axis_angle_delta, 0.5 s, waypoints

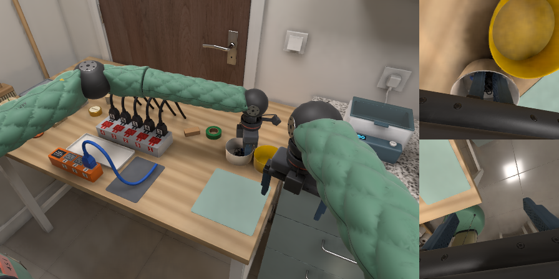R 573 -469 213, 0 0 -100, 0 -100 0, 110. L 842 -245 25, 0 0 -100, -88 -48 0, 14. Camera 161 -520 720, 63 40 -66, 54 -84 0

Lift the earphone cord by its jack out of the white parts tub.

right position: 0.0 0.0 0.0; rotation: 0.38 0.92 -0.04 0.1
left position: 0.7 1.2 -0.4; rotation: -0.12 -0.88 0.45 0.1
